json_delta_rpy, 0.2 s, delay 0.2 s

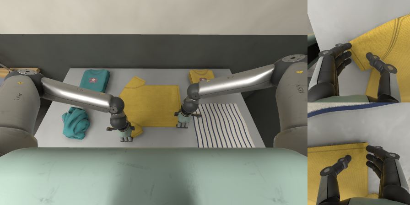R 381 -179 837, 0 0 -100, -100 2 0, 36, tips 0 -28 145, 23 26 146, 0 26 146, -23 26 146. L 299 159 837, -1 0 -100, 100 -1 -1, 36, tips 0 28 145, 23 -26 147, 0 -26 147, -23 -26 147. Base. Head 0 60. Camera 121 0 1549, 49 0 -87, 0 -100 0

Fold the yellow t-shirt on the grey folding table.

{"right": {"position": {"x": 0.1, "y": -0.1, "z": -2.5}, "grip": 0.28}, "left": {"position": {"x": -0.1, "y": -0.2, "z": -2.4}, "rotation": {"roll": 0.0, "pitch": -0.4, "yaw": 0.0}, "grip": 0.28}}
